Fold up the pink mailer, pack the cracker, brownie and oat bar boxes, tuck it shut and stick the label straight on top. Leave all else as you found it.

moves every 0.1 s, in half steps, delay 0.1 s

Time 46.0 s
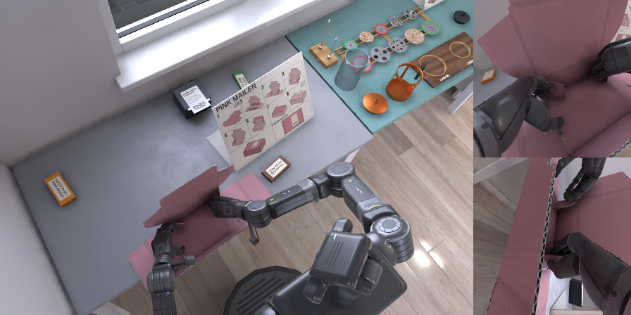C564 R502856371489579560401497486000t514545621i522557625m504557624r488557621l472556610e603811378 L466850340530586540543525413060t515490624i521413625m504417625r488415622l472413609e475823224

L499500505i499504500m500498500
Li499504500
hold
L501480502495502499500i500501500
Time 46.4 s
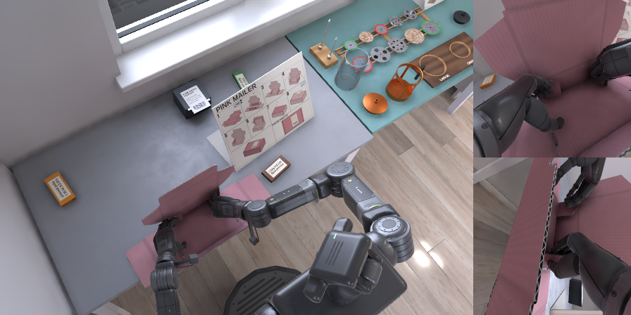C564 R502856371489579560401497486000t514545621i522557625m504557624r488557621l472556610e603812378 L466850342529585543543529414060t515491624i521414625m504417625r488415622l472413609e477825225

L503442501487502498500m500497500
L504416491478502499500
L506418475471500499500
L504442451470500497500
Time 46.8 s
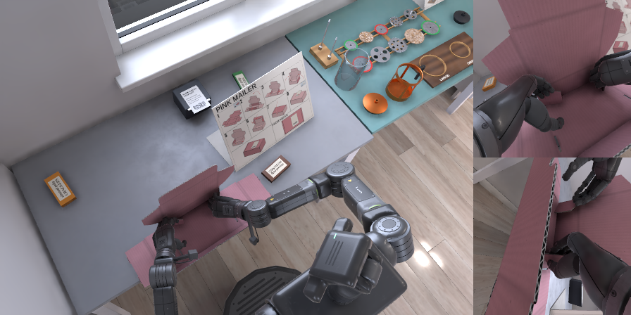C564 R502856371489579560401497486000t514545621i522557625m504557624r488557621l472556610e603812378 L467843342530587539542524413061t515491624i521415625m504416625r488415622l472413609e472822227

L494470424473500497500m500501500e470452457
L486492406478500499500
L483500401481500500500
L485518411484502500500m500501500
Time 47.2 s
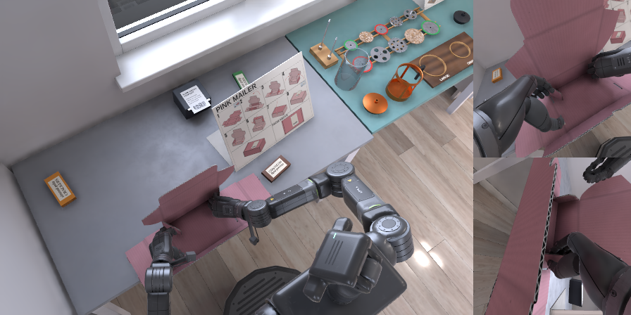C564 R502856371489579560401496486000t514545621i522557625m504557624r488557621l472556610e603812378 L466834326531593521543506410061t515491624i521415625m504415625r488415622l472413609e466813219

L490546429
L492574458
L488592491
L479574527
